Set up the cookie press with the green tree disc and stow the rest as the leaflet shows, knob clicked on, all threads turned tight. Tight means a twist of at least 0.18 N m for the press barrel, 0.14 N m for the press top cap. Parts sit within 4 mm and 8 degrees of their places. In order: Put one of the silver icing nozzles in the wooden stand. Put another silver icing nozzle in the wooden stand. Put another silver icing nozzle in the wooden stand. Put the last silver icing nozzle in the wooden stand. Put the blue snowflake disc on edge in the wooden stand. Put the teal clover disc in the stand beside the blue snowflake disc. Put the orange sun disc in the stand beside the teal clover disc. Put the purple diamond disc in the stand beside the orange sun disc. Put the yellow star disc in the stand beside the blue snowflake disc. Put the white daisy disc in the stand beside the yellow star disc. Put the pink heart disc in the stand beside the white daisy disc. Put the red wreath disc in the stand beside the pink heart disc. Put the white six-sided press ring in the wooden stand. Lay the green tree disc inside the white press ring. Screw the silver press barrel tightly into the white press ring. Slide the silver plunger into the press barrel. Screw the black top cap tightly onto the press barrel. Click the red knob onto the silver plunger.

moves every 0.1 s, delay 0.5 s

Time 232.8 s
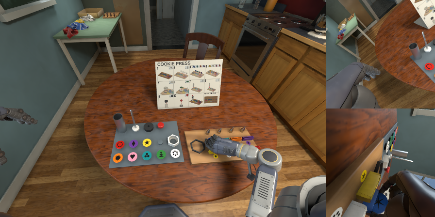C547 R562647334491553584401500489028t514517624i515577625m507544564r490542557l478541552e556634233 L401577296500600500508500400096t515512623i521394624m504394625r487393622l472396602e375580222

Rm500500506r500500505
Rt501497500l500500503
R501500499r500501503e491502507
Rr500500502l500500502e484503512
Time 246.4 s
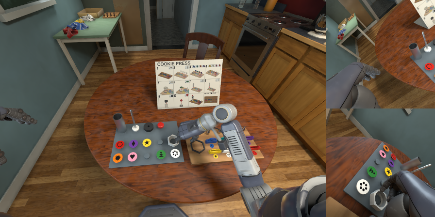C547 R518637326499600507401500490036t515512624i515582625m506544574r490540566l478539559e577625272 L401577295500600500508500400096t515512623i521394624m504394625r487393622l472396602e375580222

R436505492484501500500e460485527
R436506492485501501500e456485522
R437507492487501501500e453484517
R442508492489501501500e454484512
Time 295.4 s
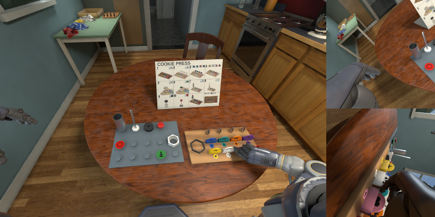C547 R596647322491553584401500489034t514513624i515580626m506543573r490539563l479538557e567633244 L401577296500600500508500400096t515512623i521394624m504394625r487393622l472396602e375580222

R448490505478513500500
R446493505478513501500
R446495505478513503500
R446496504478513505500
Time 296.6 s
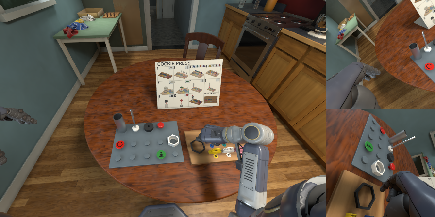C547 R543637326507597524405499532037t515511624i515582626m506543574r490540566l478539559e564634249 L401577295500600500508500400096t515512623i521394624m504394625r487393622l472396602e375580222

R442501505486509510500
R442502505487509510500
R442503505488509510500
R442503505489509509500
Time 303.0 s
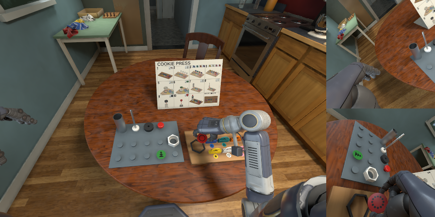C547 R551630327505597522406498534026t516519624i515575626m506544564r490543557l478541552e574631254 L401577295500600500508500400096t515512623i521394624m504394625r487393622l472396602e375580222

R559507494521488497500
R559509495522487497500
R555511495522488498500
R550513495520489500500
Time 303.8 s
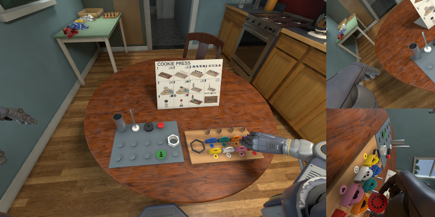C547 R602634324498565576400499498026t516519624i515575626m506544564r490543557l478541552e579629244 L401577295500600500508500400096t515512623i521394624m504394625r487393622l472396602e375580222

hold
hold
hold
hold
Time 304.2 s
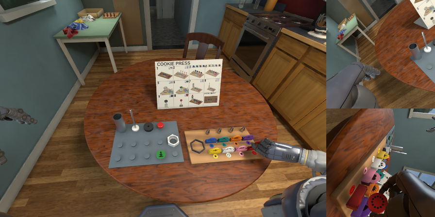C547 R613640323490553584401500489026t516519624i515575626m506544564r490543557l478541552e584627245 L401577295500600500508500400096t515512623i521394624m504394625r487393622l472396602e375580222

hold
R499500499
hold
R499500499
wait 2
R500502500
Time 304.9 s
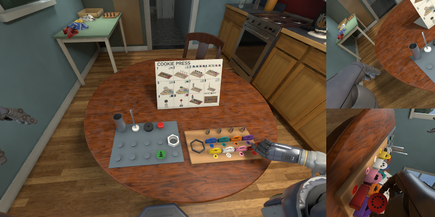C547 R613640323491553584401500489026t516519624i515575626m506544564r490543557l478541552e584627244 L401577295500600500508500400096t515512623i521394624m504394625r487393622l472396602e375580222

R500505500
R500508500t502508499
R500509499
R500509499
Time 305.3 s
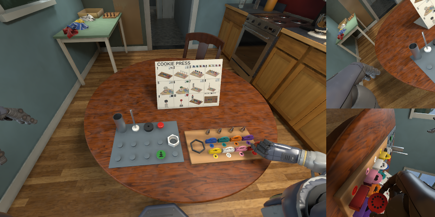C547 R612641323491553584401500489026t516519624i515575626m506544564r490543557l478541552e584627244 L401577295500600500508500400096t515512623i521394624m504394625r487393622l472396602e375580222

R500509499
R500507499
R500504499
hold
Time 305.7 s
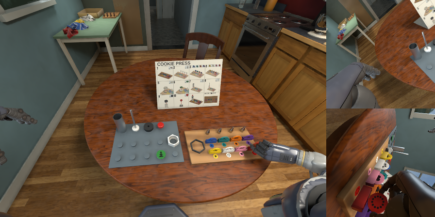C547 R612643323491553584401500489026t516519624i515575626m506544564r490543557l478541552e583627245 L401577295500600500508500400096t515512623i521394624m504394625r487393622l472396602e375580222

hold
R500501500
hold
Rt501506499i500495499
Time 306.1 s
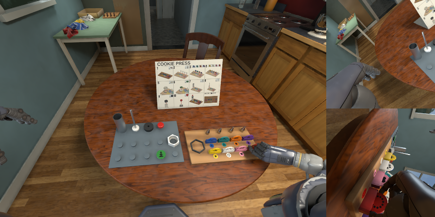C547 R612647323491553584401500489026t516519624i515575626m506544564r490543557l478541552e583628245 L401577295500600500508500400096t515512623i521394624m504394625r487393622l472396602e375580222

Rt500502500i500498500
Rt500499500i500501500
Rt501498500i501502500
Rt501496500i500503500
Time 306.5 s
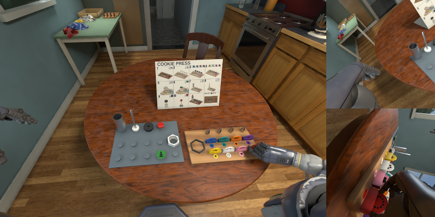C547 R613647323491553584401500489026t515519624i515575626m506544564r490543557l478541552e583628245 L401577296500600500508500400096t515512623i521394624m504394625r487393622l472396602e375580222

Rt501495500i500504500
Rt501494500i500505500m500499504r500500502l500499503
Rt501495500i500503500m500500506r501497504l500499504
Rt500498500m500500506r500498506l500499503
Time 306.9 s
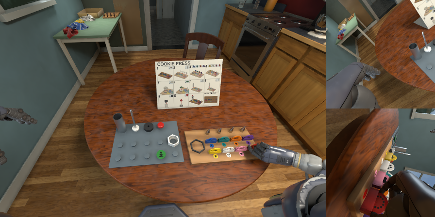C547 R612647323491553584401500489028t514518624i515577626m506544564r490543557l478541552e583628245 L401577296500600500508500400096t515512623i521394624m504394625r487393622l472396602e375580222

Ri501503500m500500506
R500498499t500501500r500500504l500500502
R500489499i501504500r500500502
R497479500499501500500r500500502e502498497
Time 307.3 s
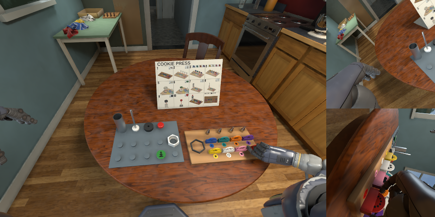C547 R612647323491553584401500489034t515512624i515580625m506544567r490542559l478540554e583628245 L401577295500600500508500400096t515512623i521394624m504394625r487393622l472396602e375580222

R481479502492508500500i499500500l501500502
R464484505485516500500
R453488507481520501500
R449491508480522502500i500499500
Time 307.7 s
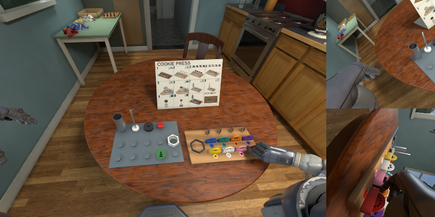C547 R612646323490553584401500489036t515511624i515581625m506543574r490540564l478540557e583628245 L401577295500600500508500400096t515512623i521394624m504394625r487393622l472396602e375580222

R447493508481522504500
R447494508482521506500
R446496509482521508500
R444497509483520509500
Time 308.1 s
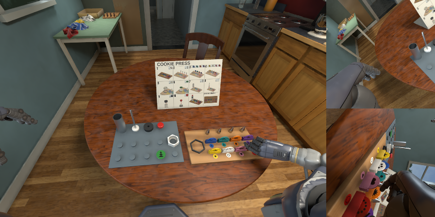C547 R602639325504566575400500505036t515512624i515583625m506544574r490540566l479540559e572632244 L401577296500600500508500400096t515512623i521394624m504394625r487393622l472396602e375580222

R443498509485519510500
R443499509486519510500e506500506
R441500508487518510500e511499510
R440501508489516511500e511498514
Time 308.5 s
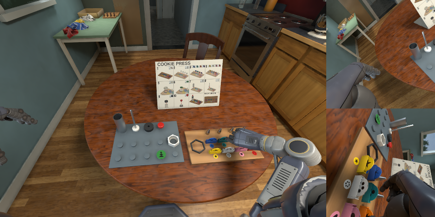C547 R580637328519585549407500537036t515512624i515582625m506544574r490540566l479540559e561634245 L401577295500600500508500400096t515512623i521394624m504394625r487393622l472396602e375580222

R439502509491515511500
R440504509492514510500
R444506508494511509500
R450508506495509508500
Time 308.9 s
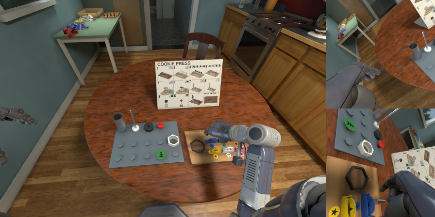C547 R554637332517596522422499562036t515512624i515582625m506544574r490540566l479540559e563634248 L401577295500600500508500400096t515512623i521394624m504394625r487393622l472396602e375580222

R465509504497506505500
R480509502499503503500
R492505501
R499502500500501501500
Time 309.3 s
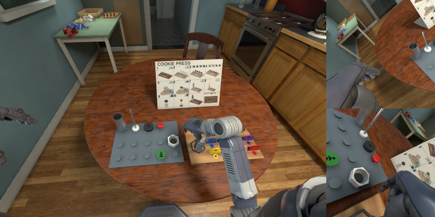C547 R527639335506600506437499578036t515512624i515582625m506544574r490540566l479540559e567632257 L401577295500600500508500400096t515512623i521394624m504394625r487393622l472396602e375580222

hold
hold
hold
hold
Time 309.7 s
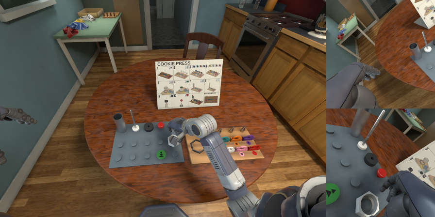C547 R513642337500600502443498582036t515512624i515582625m506544574r490540566l479540559e566632261 L402577295500600500508500400096t515512623i521394624m504394625r487393622l472396602e376580221

hold
R502499499
hold
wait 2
R501505499t500494500i500506500
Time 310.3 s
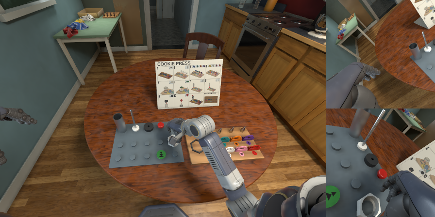C547 R513643337499600502444498583036t515512624i515582625m506544574r490540566l479540559e566632261 L401577295500600500508500400096t515512623i521394624m504394625r487393622l472396602e375580222

R501510499
R501511499t500495500i500505500
R501511499
R501512499
R501512499
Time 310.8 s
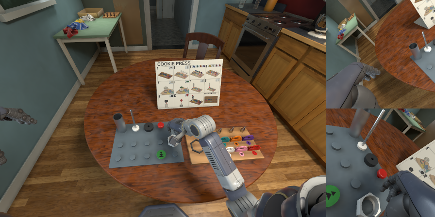C547 R513643337499600502443498582036t515511624i515582625m506544574r490540566l479540559e565632260 L401577295500600500508500400096t515512623i521394624m504394625r487393622l472396602e375580222

R501509499
R501505500
R501502500
hold
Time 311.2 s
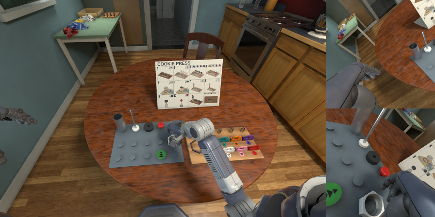C547 R513648337499600502444498582045t515506624i515588626m506544574r490540566l479540559e563633256 L401577295500600500508500400096t515512623i521394624m504394625r487393622l472396602e375580222

R501500499
hold
Rt500505500i500497500
Rt500512500i500489500
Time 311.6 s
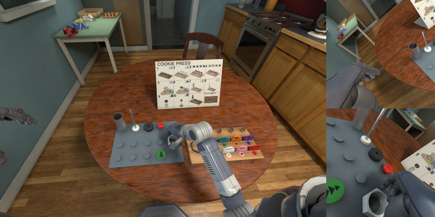C547 R513652337499600502443498582045t515506624i515588626m506544574r490540566l479540559e562634254 L401577295500600500508500400096t515512623i521394624m504394625r487393622l472396602e375580222

Rt500512500i500489500
Rt500499500i500498500
Rt500503500i501497500r500500499
Rt500509499i501491499m500500497r500500497l500500498
R501498499t501514498i501487498
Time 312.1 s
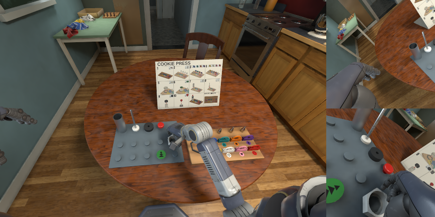C547 R513652337499600502444498582038t515511624i515584626m506544574r490540566l479540559e562634254 L401577295500600500508500400096t515512623i521394624m504394625r487393622l472396602e375580222

R501490499m500500497r500500497l501500497
R504481498t501516498i501485498m500500497r500500497
R518476495m500500497l501501498e509497505
R534476491m500500497r500500497l500500498
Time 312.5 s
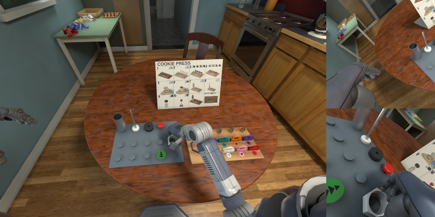C547 R513652337499600502444498582033t515514625i515580626m506544573r490540565l479540559e562634254 L401577295500600500508500400096t515512623i521394624m504394625r487393622l472396602e375580222

R546483487m500500497l500500498
R551492485m500500497r500501497l500500498
R549500487
R542507489m500501497r500501498l500501498
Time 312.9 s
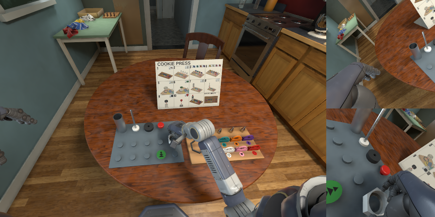C547 R517645336499600502444498583032t515515624i515579625m506544569r490540561l479540555e564633256 L402577295500600500508500400096t515512623i521394624m504394625r487393622l472396602e376580221

R527512492
R513514496
R505509499r499501499l500501499
hold
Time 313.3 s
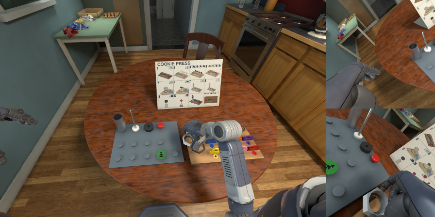C547 R537641331499600502444497583032t515515624i515579625m506544565r490541558l479540553e560635248 L401577295500600500508500400096t515512623i521394624m504394625r487393622l472396602e375580222

hold
Ri502485498r500502499
hold
R500501498500499500500
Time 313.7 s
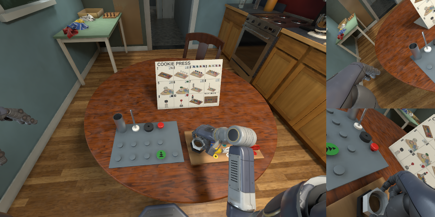C547 R544646329499600502443498582032t515515624i515579625m506545563r490541557l478541551e554635244 L401577295500600500508500400096t515512623i521394624m504394625r487393622l472396602e375580222

R501503498499498500500
R501505499
R501505499
R501505499
R501504499
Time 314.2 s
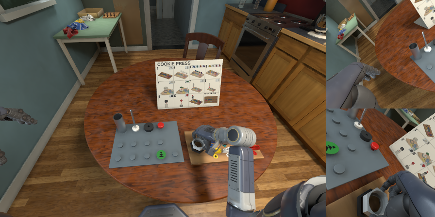C547 R544646329499600502443498582032t515515624i515579625m506545563r490543556l478542551e554635244 L401577295500600500508500400096t515512623i521394624m504394625r487393622l472396602e375580222

R501504499
R501503500
hold
R500500499
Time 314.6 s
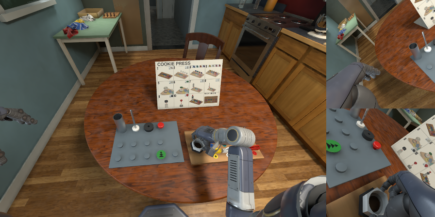C547 R544648328499600501442499581032t515515624i515579625m506545563r490543556l478542551e553635243 L401577295500600500508500400096t515512623i521394624m504394625r487393622l472396602e375580222

hold
hold
Rt501511499i501489499
Rt500504500i500496500
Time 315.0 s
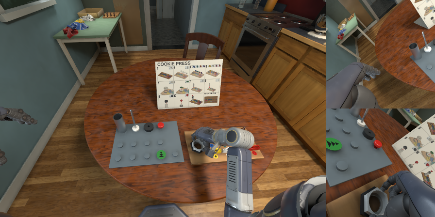C547 R544650329499600501442499582032t515515624i515579625m506545563r490543556l478542551e552635243 L401577295500600500508500400096t515512623i521394624m504394625r487393622l472396602e375580222

Rt500499500i500501500
Rt500498500i500502500
Rt500497500i500503500
Rt500496500i500504500
Rt500494500i500505500m500499505r500498504l500498504
Rm500498507l500499503
Rm500499507r500498507l501498505
